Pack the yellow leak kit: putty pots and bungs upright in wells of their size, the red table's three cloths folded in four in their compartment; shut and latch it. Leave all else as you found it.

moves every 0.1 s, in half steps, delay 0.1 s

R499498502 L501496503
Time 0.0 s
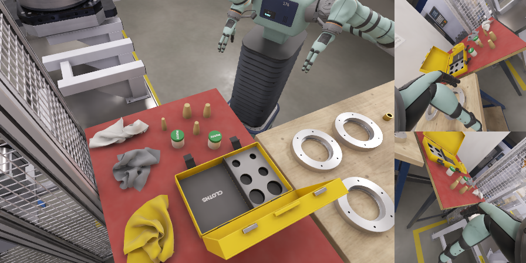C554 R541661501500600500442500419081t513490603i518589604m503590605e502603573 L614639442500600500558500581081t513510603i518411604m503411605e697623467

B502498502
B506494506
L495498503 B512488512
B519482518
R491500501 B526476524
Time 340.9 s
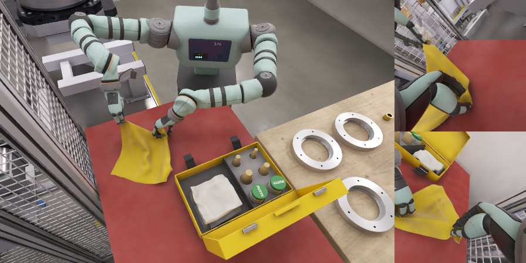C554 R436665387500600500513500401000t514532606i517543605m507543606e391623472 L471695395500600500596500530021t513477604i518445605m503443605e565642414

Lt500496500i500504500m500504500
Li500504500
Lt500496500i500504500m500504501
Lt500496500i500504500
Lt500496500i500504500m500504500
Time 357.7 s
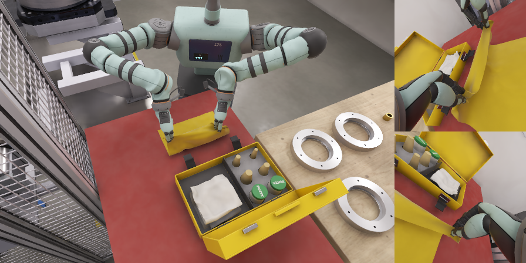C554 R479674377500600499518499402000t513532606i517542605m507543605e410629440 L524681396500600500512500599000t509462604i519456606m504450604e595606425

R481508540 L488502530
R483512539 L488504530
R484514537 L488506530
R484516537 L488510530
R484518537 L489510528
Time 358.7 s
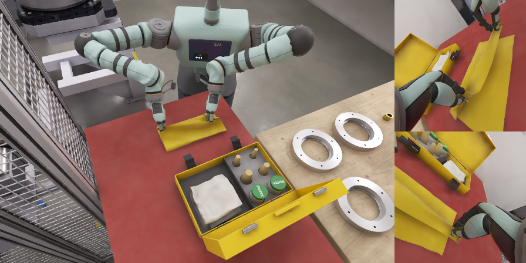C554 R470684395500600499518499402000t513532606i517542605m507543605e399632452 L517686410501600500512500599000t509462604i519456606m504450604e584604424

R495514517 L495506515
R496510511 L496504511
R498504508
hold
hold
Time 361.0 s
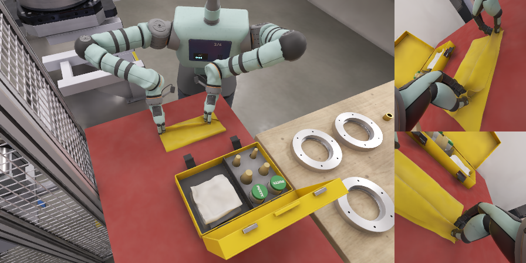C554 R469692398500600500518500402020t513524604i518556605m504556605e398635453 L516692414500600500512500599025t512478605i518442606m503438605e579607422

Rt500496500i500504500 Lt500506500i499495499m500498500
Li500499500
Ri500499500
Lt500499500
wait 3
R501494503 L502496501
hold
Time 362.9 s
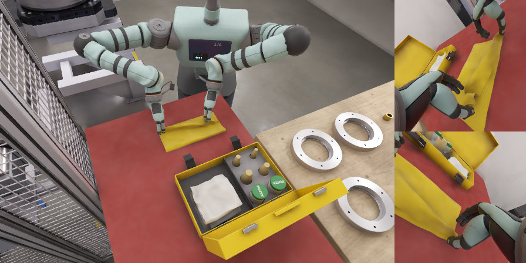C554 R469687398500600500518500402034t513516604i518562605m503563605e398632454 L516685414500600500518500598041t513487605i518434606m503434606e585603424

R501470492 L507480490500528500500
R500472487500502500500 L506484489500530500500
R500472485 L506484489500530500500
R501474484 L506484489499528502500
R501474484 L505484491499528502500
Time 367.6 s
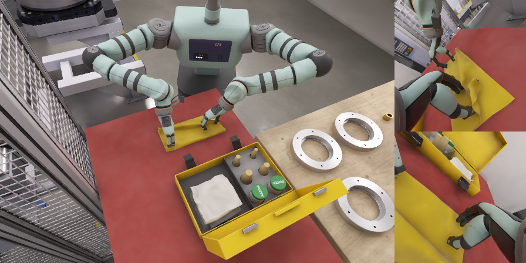C554 R479695387501600499518499402034t512516604i518562605m503562605e407639442 L520694408500600500589500546041t513487605i518434606m503434606e610625423

L503498537
L503498537
L503498537
L504498535
L504498535
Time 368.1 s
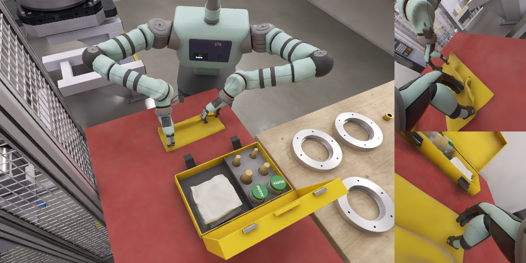C554 R479695387500600499518499402034t513516604i518562605m503562605e407639442 L520694418500600500589500546041t513487605i518434606m503434606e611625424

L503498537
L503498537
L503498537i500501500
L502498532
L502498526
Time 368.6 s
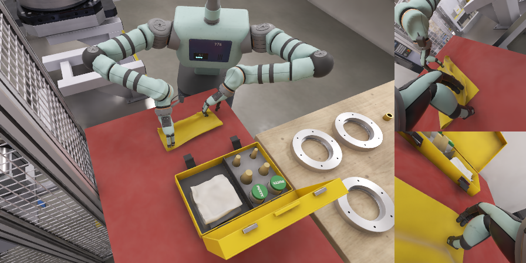C554 R479695387500600499518499402034t513516604i518562605m503562605e407639442 L521694427500600500589500546041t513487605i518434606m503434606e611626423

L502498520
L501498515
Rm500502501
hold
hold
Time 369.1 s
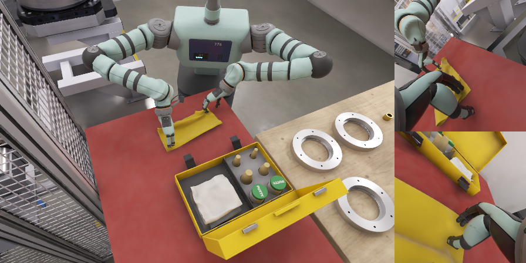C554 R479695387500600499518499402034t513516604i518562605m504563605e407639442 L522694431500600500589500546040t513487605i518435606m503434606e611626423

hold
R500498500 L499496502
R500488500 L499484502t500502500i500498500m500498500
R499474502 L497470501
R497458501m500500499 L492458498
R494446500m500499499 L486452491
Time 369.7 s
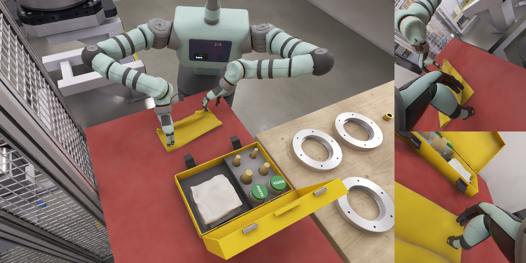C554 R478690387501600500518499402034t513516604i518562605m504564606e406636442 L521689430500600500589500546043t513489605i518433606m503432606e610621424

R481442494500502500500 L476464471
R466446489500504500500m500499500 L463482452500502500500
R455452483500506500500 L456494442
R450456480500506500500 L456498440498502499500
R447458481499506502500 L458498440497502501500e463506484
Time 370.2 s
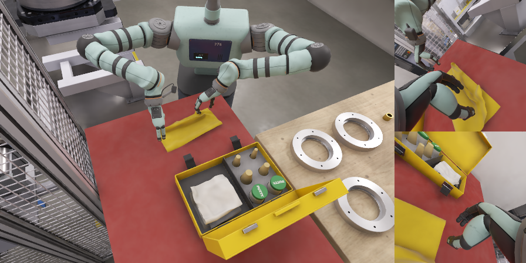C554 R468676383501600500514500401034t513516604i518562605m504563605e403629448 L511684417501600501590499544044t513489605i518433606m503432606e603619422

R449460484499506502500 L459498443499502502500
R456464486500506500500 L466498449
R464468487 L472498457497502501500
R474476490500504500500 L479498468
R483482495 L485498481
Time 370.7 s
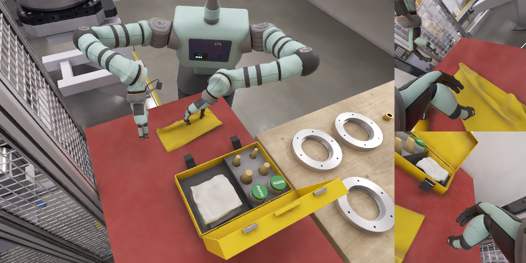C554 R457668378501600500509500400034t513516604i518562605m504563605e400626453 L501684404500600501591499543044t513489605i518433606m503432606e594620419

L494498492
R499494502499500502500 L500496500
hold
hold
hold
hold
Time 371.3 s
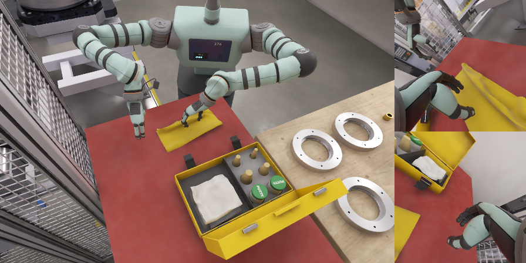C554 R455667378500600500509500400034t513516604i518562605m504563605e400625454 L500684402500600500590500543044t513489605i518433606m503432606e593621418

hold
L504498501
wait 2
L501498503
hold
L499500504500498500500
L496506505500494500500
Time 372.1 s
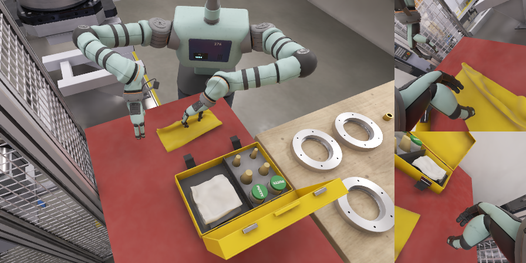C554 R456667378500600500509500400034t513516604i518562605m504563605e400625454 L500685402500600500590500543044t513489605i518433606m503432606e593621418

L494512506500492500500
L491516510500488500500
L489516509500486500500
L492512506500490500500
L496508505500494500500
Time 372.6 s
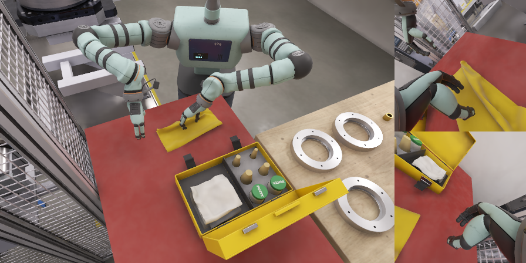C554 R455667378500600500509500400034t513516604i518562605m504563605e400625454 L498689404500600501585500552044t513489605i518433606m503432606e589622417

hold
hold
hold
L501500503
L501502503
L501506503
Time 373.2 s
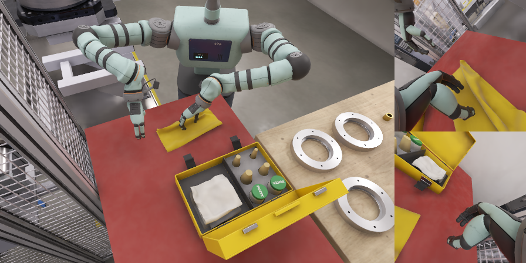C554 R455667378500600500509500400034t513516604i518562605m504563605e400625454 L497690404500600500585500553044t513489605i518433606m503432606e588623417

L501510503
L501512503
L501512503
L501510503
L501508503
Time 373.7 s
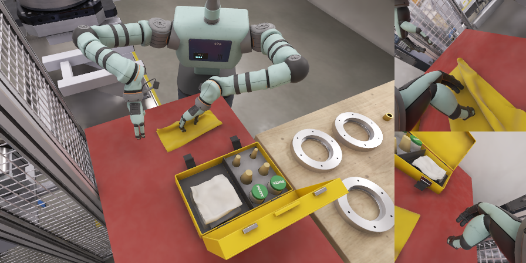C554 R455667378500600500509500400034t513516604i518562605m504563605e400625454 L497694404500600501585499553044t513489605i518433606m503432606e588626416

L502506501
L504504501
hold
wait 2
Lt500495500i500505500m500505500
hold
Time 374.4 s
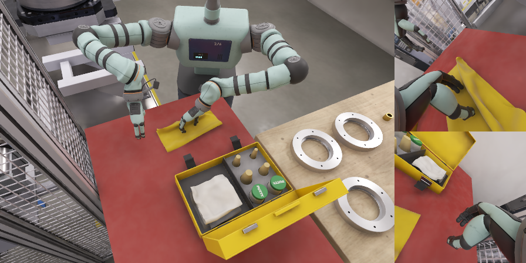C554 R455667378500600500509500400034t513516604i518562605m504563605e400626454 L497695404500600500585500553044t513489605i518433606m503432605e588627416

Lt500495500i500505500m500505500
Lt500495500i500506500m500505500
Lt500495500i500506500m500505500
Lt500495500i500506500m500505500
Lt500495500i500507500m500505500
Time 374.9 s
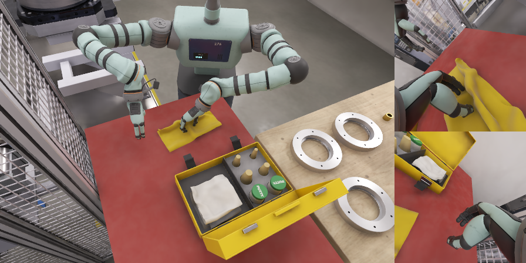C554 R456667378500600500509500400034t513516604i518562605m504563605e400626454 L497695404500600500585500553030t513483605i518440606m503440605e588627416

Lt500495500i500506500m500505500
Lt500494500i500507500m500505500
Lt500494500i500507500m500505500
Lt500494499i500507499m500505500
Lt500494499i500507499m500505500
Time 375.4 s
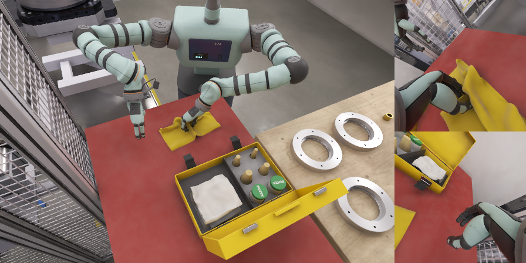C554 R455667378500600500509500400034t513516604i518562605m504563605e400626454 L497695404500600500585500553016t513476605i518449606m503447605e588627416

Lt500494500i500507500m500505500
Lt500495500m500505500
Lt500495500i500507499m500505500
Lt500493500i500508498m500505500
L501502503m500506500
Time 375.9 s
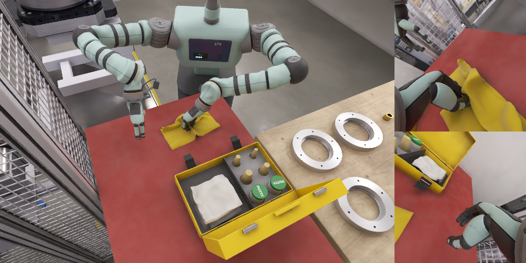C554 R455667378500600500509500400034t513516604i518562605m504563605e400625454 L497695404500600500585500553005t513472605i518455606m503454606e588627416

Lt500497499i499503499m500506500
Lm500507499
Lt501484495i498510496m500504497
Lt502473490i498516493m501506495
Lt504465484i497520489m501508494
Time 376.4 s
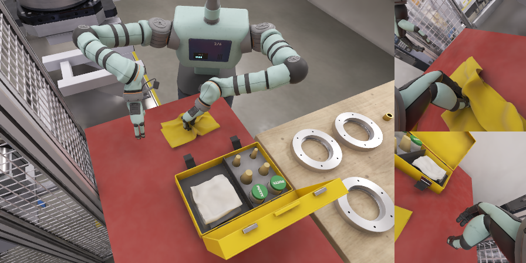C554 R455667378500600500509500400034t513516604i518562605m504563605e400626453 L497695404500600500585500553001t512472606i517458605m503459606e587627416

hold
hold
Lt504467485
hold
hold
L504496501
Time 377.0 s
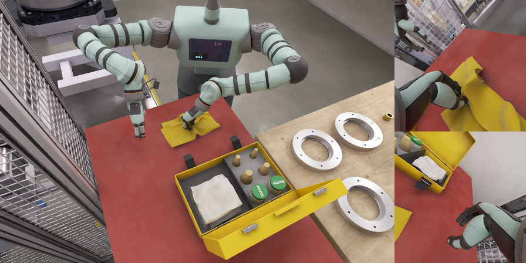C554 R456667378500600500509500400034t513516604i518562605m504563605e400626453 L497695404500600500585500553000t512470606i519458606m502459605e587627416

L502490501
L502482501
L502472501
L503466503e502472507
L503464503e502474507
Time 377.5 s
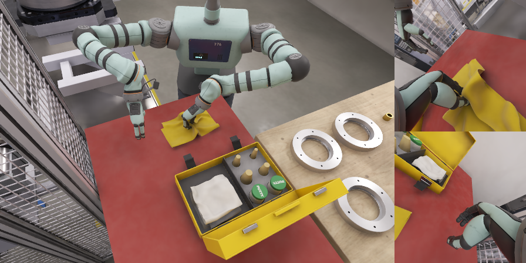C554 R455667378500600500509500400034t513516604i518562605m504563605e399626454 L497690404500600500585500553000t512469606i519458606m502459605e588622417

L502462501e504482506
L503462499e502478507
L502468501e500480506
L502474501e501488504
L502478501e503492503
